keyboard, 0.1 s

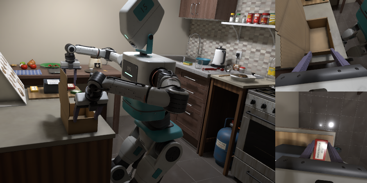R -446 496 1760, -1 100 7, 93 -1 37, 55. L -197 452 1064, -25 81 53, 90 -1 44, 84. Base. Camera 1385, 2 28 96, 100 -9 0

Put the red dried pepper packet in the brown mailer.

R> d1 r22 w1 x2
